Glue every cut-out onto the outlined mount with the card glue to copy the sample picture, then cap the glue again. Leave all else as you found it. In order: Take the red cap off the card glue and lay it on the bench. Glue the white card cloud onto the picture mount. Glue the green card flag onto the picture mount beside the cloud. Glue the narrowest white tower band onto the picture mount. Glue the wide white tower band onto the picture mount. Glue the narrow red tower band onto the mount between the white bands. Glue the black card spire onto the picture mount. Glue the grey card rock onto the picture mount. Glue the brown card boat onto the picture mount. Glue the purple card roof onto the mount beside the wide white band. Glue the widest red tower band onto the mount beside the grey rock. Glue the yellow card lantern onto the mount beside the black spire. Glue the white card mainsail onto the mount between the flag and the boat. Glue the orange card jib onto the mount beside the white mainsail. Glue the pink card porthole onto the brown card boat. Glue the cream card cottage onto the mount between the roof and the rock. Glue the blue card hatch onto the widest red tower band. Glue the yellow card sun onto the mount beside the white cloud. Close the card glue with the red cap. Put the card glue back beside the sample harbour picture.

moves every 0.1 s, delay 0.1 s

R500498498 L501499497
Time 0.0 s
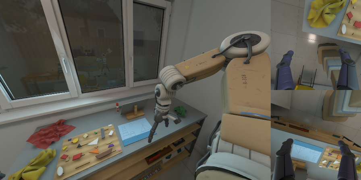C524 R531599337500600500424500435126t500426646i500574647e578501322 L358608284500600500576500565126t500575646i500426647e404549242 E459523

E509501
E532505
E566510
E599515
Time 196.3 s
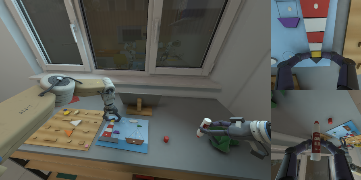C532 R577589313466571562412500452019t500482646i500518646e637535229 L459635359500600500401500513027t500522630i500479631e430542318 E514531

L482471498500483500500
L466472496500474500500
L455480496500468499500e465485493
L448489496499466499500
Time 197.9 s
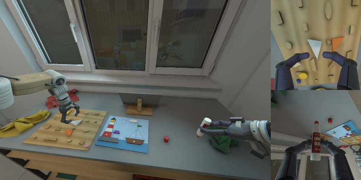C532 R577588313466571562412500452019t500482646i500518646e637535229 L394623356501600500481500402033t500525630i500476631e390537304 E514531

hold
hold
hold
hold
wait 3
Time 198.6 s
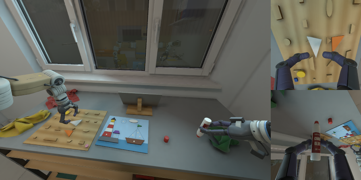C532 R577588313466571562412500452019t500482646i500518646e637535229 L392623355501600500484500401033t500525630i500476631e389537304 E514531

L502498499
hold
hold
L501499498
hold
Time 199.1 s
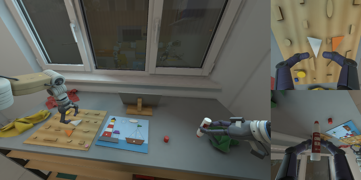C532 R577588313466571562412500452019t500482646i500518646e637535229 L393623356500600500483500401033t500525630i500476631e389537304 E514531

Lt500493500i500505500
L501502499
L502507499i500505500
L504512499500499501500i500505500
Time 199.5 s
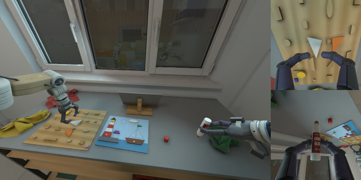C532 R577588313466571562412500452019t500482646i500518646e637535229 L393624355500600500483500401025t500520630i500479631e389537304 E514531

L505515498t500499500i500505500
L504513498t500498500i500505500
L502509498t500497500i500505500
L501504499t500496500i500505500
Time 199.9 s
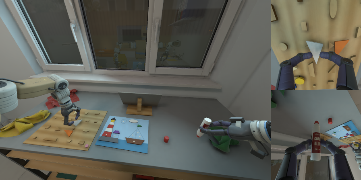C532 R577588313466571562412500452019t500482646i500518646e637535229 L395630355500600499484499401017t500518630i500484631e390541305 E514531

Lt500496500i500505500
Lt500496500i500505500
Lt500496500i500505500
Lt500496500i500505500
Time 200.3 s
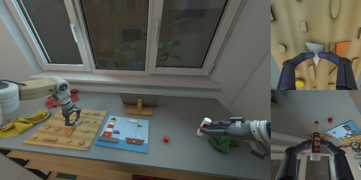C532 R577588313466571562412500452019t500482646i500518646e637535229 L395631355500600500484500401006t500513631i500490631e391541305 E514531

L500499498500501500500t500496500i500505500
L500500499t500496499
L500501499501501500500t500495499
L501501499t500498498i500504497
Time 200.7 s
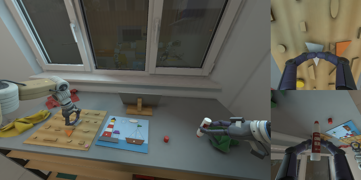C532 R577588313466571562412500452019t500482646i500518646e637535229 L395632356500600500483500401000t500509631i500494631e391542305 E514531

L500501498t500498498i500505497
L500501498
L500501499
L500498499
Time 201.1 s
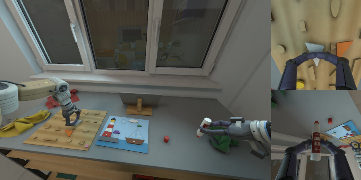C532 R577588313466571562412500452019t500482646i500518646e637535229 L395633356500600501483500401000t500508630i500495630e390542305 E514531

hold
Lt500498499i500503499
L501499498i500503498
Lt500499499
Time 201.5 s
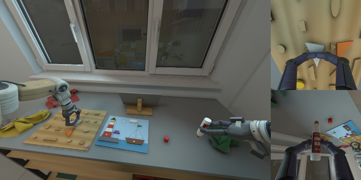C532 R577588313466571562412500452019t500482646i500518646e637535229 L395632356500600500483500401000t500508630i500495631e390542305 E514531

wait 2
L501499499i500502499
L502500498
L506501496i500502499
L510501493
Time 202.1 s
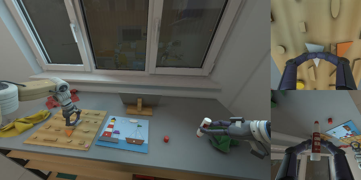C532 R577588313466571562412500452019t500482646i500518646e637535229 L396633355500600501483501401000t500509630i500496630e390542305 E514531

L513501492t500499499
L513502491i500501499
L513501491
L511500491
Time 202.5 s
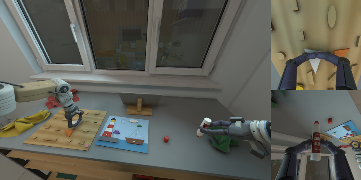C532 R577588313466571562412500452019t500482646i500518646e637535229 L401633352500600501483501401000t500509629i500496629e388542304 E514531

L507494495
L503486497t500500499i500501500
L501482498t500506501i500493501
L500483498t500516503i500481502
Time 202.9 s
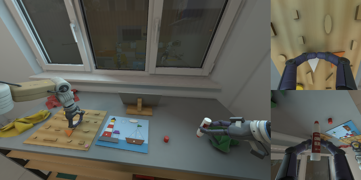C532 R577588313466571562412500452019t500482646i500518646e637535229 L403630351500600501483501401000t500509629i500495630e387541303 E514531

L500487499t500522501i500474501
L500492499e503493502
L500495499e504493502
L500496499e503495502
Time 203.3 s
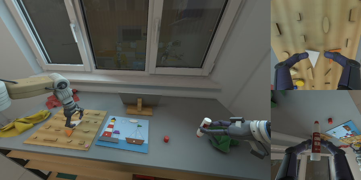C532 R577588313466571562412500452019t500482646i500518646e637535229 L403626351500600501483501401043t500531631i500471631e387538303 E514531

hold
Lt500499500
Li500501500
hold
L499499500t500497500i500504500
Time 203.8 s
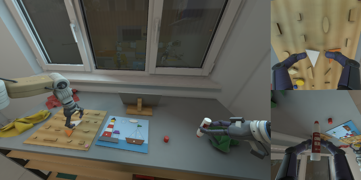C532 R577588313466571562412500452019t500482646i500518646e637535229 L403625351500600501483500401046t500532630i500469631e387537303 E514531

L494499502i500505500
L488499505500501500500t500496500i500505500
L483499507500502500500t500497499i500502499
L482499508500502500500t500495499i500505498
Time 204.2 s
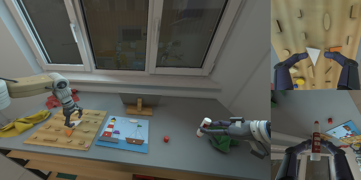C532 R577588313466571562412500452019t500482646i500518646e637535229 L400626353500600500482500402039t500529630i500473631e388537303 E514531

L485498507500502500500t500499499i500502499
L490498505t500498499i500505498
L495498502500501500500t500502501i500500501
L498499499t500499500i500503500
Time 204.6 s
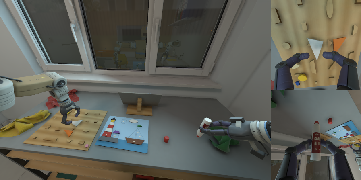C532 R577588313466571562412500452019t500482646i500518646e637535229 L394626356500600500480500402032t500525629i500476630e390538305 E514531

L499499498t500500501i500498502
Li500498501
hold
hold
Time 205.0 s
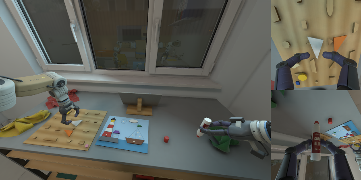C532 R577588313466571562412500452019t500482646i500518646e637535229 L393626356500600500479500402033t500525630i500476631e390538305 E514531

hold
L499503497506500497500
L499507496512500494500
L498507495513499493500
L499505496510499495500
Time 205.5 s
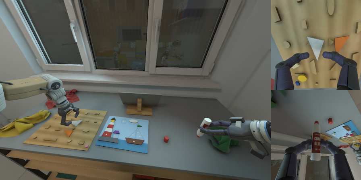C532 R577588313466571562412500452019t500482646i500518646e637535229 L393628356505599510480511403033t500525630i500475631e380540296 E514531

L500503498507500497500
L501500499504500498500
L500499499
hold
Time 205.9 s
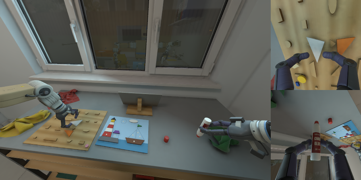C532 R578588314466571562412500452019t500482646i500518646e637535229 L393630356509598518481520404033t500525630i500475631e376542292 E514531

hold
hold
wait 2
L500500498500501500500
L501504499
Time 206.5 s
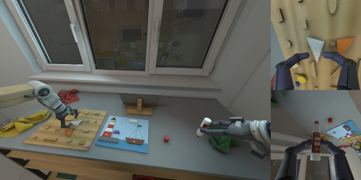C532 R577588313466571562412500452019t500482646i500518646e637535229 L393630355510598519481520404033t500525630i500475631e376542292 E514531

L501508500
L502507501
L501505500
hold
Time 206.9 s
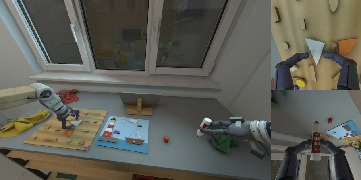C532 R577588313466571562412500452019t500482646i500518646e637535229 L393633356510598518480520404033t500525630i500475631e376543293 E514531

hold
hold
Lt500495500i500505500
hold
Lt500495500i500505500
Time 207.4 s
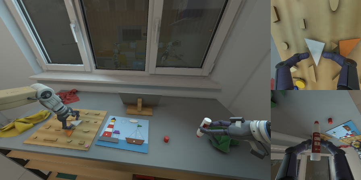C532 R577588313466571562412500452019t500482646i500518646e637535229 L393634356510598519480520404032t500524630i500476631e377543293 E514531

Li500505500
Lt500498500i500505500
Lt500501499i500503498
L501499499t500499498i500505497
hold
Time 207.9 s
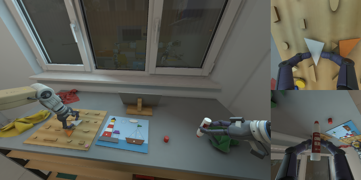C532 R577588313466571562412500452019t500482646i500518646e637535229 L393633356510598519480520404023t500521631i500481631e377543293 E514531

Lt500496498i500505498
L500498499
Li500504499
hold
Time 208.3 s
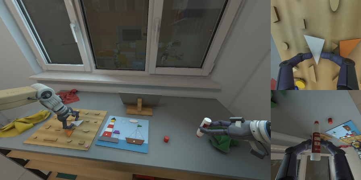C532 R577588313466571562412500452019t500482646i500518646e637535229 L393634356510598518480520404019t500519629i500484629e377543293 E514531

Lt500498500
L500497499t500497500i500503500
L500493499
L501490499498500501500t500497500i500503500
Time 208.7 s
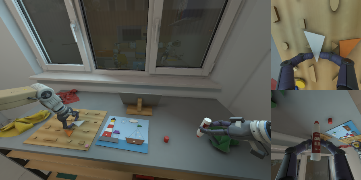C532 R577588313466571562412500452019t500482646i500518646e637535229 L393633356510598518480520404014t500517629i500487629e377543293 E514531

L501488499494500503500t500497499i500503499
L501487500491500505500i500503499
L502488501490500505500t500498500i500504499
L502491500491500505500t500497502i500502502
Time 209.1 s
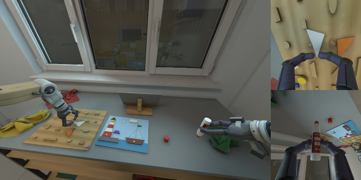C532 R578588314466571562412500452019t500482646i500518646e637535229 L393629356506599511479512403008t500514628i500490629e381541298 E514531

L501494499t500497502i500502502
Lt500496501i500503502
Lt500496500i500504500
Lt500501500i500498500
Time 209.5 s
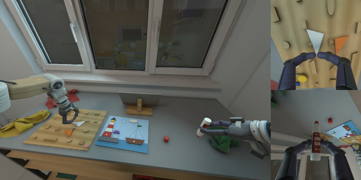C532 R577588313466571562412500452019t500482646i500518646e637535229 L393627356502600503479504402002t500511630i500492630e387539303 E514531

L505498497500496500500t500516501i500483500
L512497495499491500500t500523501i500475500
L517497494498487501500i500479500
L520497493498484501500
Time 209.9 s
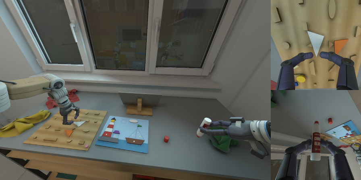C532 R577588313466571562412500452019t500482646i500518646e637535229 L395627355502600503485503401025t500522631i500481631e387539303 E514531

L519497493498485501500
L514497494499489501500
Rt500522490i500470485 L509498496499494500500t500500499e506495504
L505498497499497500500
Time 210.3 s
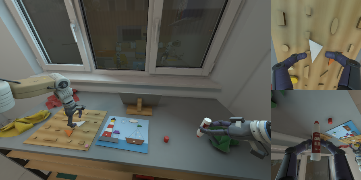C532 R577588313466571562412500452019t500482646i500518646e637535229 L402626353500600501505501400046t500532631i500469631e388540304 E514531

L502498499
hold
hold
hold
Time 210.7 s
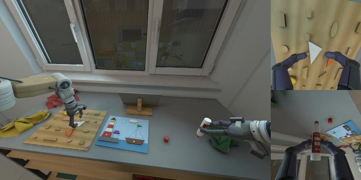C532 R577588313466571562412500452019t500482646i500518646e637535229 L404626353500600500508500400046t500532630i500469631e389538304 E514531

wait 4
L499499498
hold
L500498499
hold
hold
L501504499
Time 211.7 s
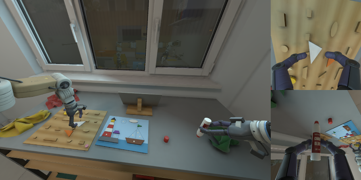C532 R577588313466571562412500452019t500482646i500518646e637535229 L403626353500600500508500400046t500532630i500469631e389538304 E514531

L502512499501499499500
L501515499
L500513499
L500509499
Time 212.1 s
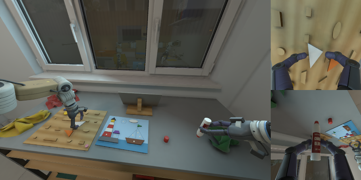C532 R577588313466571562412500452019t500482646i500518646e637535229 L404632353500600500509500400046t500532630i500469631e389541305 E514531

L501506499
L501503499
hold
hold
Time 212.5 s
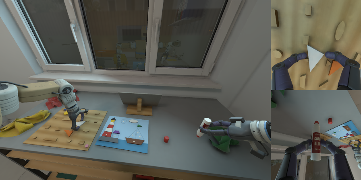C532 R577588313466571562412500452019t500482646i500518646e637535229 L404635353500600500509500400046t500532630i500469631e390543305 E514531

Lt500499500i500502500
Lt500496500i500505500
hold
Lt500493500i500505500
Li500505500
Lt500501500i500501500
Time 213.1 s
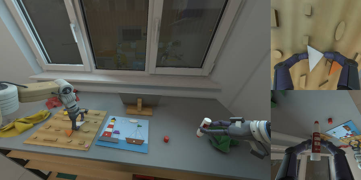C532 R577588313466571562412500452019t500482646i500518646e637535229 L404634353500600500509500400038t500528630i500473631e390543305 E514531

Lt500499499i500504498
Lt500498498i500506497
Li500505498
Lt500496499i500505499
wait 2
L501487498500502500500
L505476498500504500500
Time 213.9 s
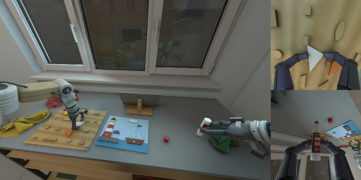C532 R577588313466571562412500452019t500482646i500518646e637535229 L404634353500600500508500400036t500527630i500474630e389542305 E514531

L520474494500509500500t500496498i500507498
L537479490500514500500e510486505
Re499500502 L550486488500518500500e518484510
L555493487499519500500e524486513
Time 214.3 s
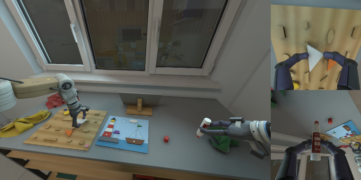C532 R578589313466571562412500452019t500482646i500518646e637535229 L412627351500600501496501400036t500527630i500474631e390539305 E514531

L555499485499519500500
L555496487500518500500
L554498485500518500500
L555499486500519499500
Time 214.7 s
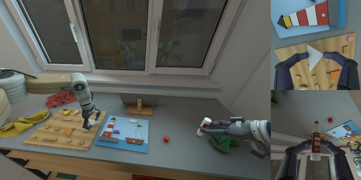C532 R577588313466571562412500452019t500482646i500518646e637535229 L435624346500600500469500405036t500527630i500474631e400533310 E514531

L555499486499519499500
L555499486499518499500e543496511
L554499486500518499500e545496508
L554498486500518500500
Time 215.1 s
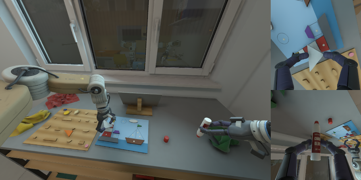C532 R577588313466571562412500452019t500482646i500518646e637535229 L459624340500600500444500417036t500527630i500474631e416532315 E514531

L554498486500518499500
L553499487500518499500
L554501487500518499500
L553502487500518499500
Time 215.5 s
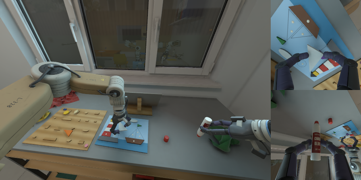C532 R577587313466571562412500452019t500482646i500518646e636534229 L482623334500600500424500435036t500527630i500474631e435532317 E514531

L548504487500516499500
L538506489500514499500
L522509494501508500500e527506493
L509511497501503500500e515507497
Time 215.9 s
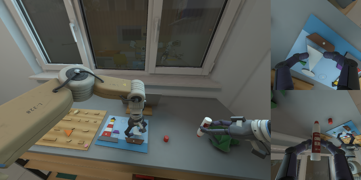C532 R577587313466571562412500452019t500482646i500518646e636534229 L502625329500600499411500455036t500527630i500474631e454534313 E514531

L502509499e507506498
L499505499500500499500
L498501499
hold
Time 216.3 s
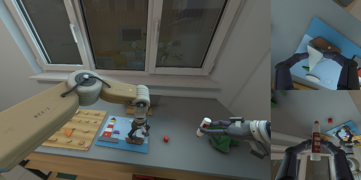C532 R577588313466571562412500452019t500482646i500518646e636535229 L505630329500600499409500458036t500527630i500474631e458537312 E514531

hold
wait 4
L498498500
hold
L498499499
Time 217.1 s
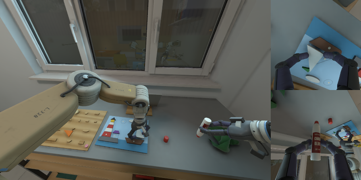C532 R577588313466571562412500452019t500482646i500518646e636535229 L505630329501600499409500458036t500527630i500474631e458537312 E514531

hold
hold
L498501499500500499500
L498503499499500498500
L498504499
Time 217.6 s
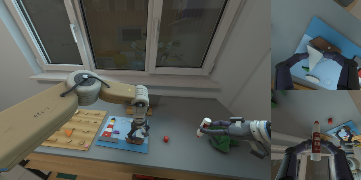C532 R577588313466571562412500452019t500482646i500518646e636535229 L505631329501600499409501458036t500527630i500474631e457537313 E514531

L498504499
L498503499
L499501499t500497499i500505498
L499500499t500499500i500502500
